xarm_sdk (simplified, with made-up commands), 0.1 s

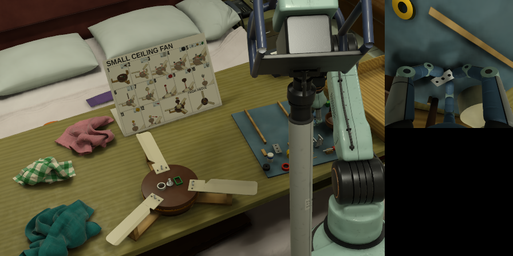R 501 -251 9, 0 0 -100, 99 -15 0, 22, tips 0 -20 132, 14 8 131, -17 12 132. Base. Camera -707 728 1290, 70 -28 -65, -42 -91 -6
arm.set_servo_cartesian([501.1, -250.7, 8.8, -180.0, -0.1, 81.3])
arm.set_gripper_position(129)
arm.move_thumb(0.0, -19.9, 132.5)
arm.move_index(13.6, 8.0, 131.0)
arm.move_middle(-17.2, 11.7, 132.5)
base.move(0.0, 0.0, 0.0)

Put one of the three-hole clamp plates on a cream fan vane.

arm.set_servo_cartesian([501.4, -246.7, 26.8, -180.0, -0.1, 83.3])
arm.set_gripper_position(38)
arm.move_thumb(0.0, -15.4, 129.5)
arm.move_index(12.5, 6.9, 129.9)
arm.move_middle(-14.0, 6.7, 130.2)
base.move(-0.2, -0.1, 0.0)
